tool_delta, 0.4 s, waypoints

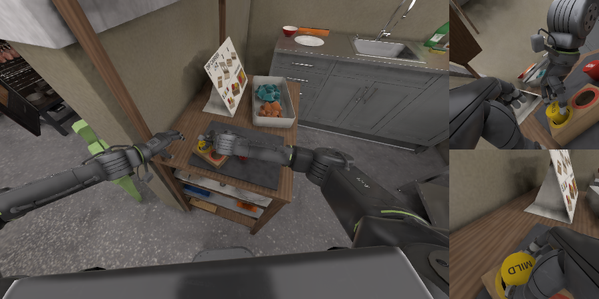R -87 521 426, -59 81 9, 16 1 99, 29, tips 13 12 104, 13 70 105, 5 38 53, -9 35 47, -18 35 43. L -176 446 346, 31 85 42, -51 53 -68, 63, tips 12 -2 105, 18 -78 105, 4 -78 106, -11 -78 102, -23 -79 90. Base. Head -4 53. Camera 594, 0 80 60, 100 0 0

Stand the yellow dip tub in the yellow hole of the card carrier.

R493500508500500500502t500498500i500502500m500500500r500500500l500500500 L500500500500500500501t500500500i500500500r500500500l500500500 B500500500 E501500
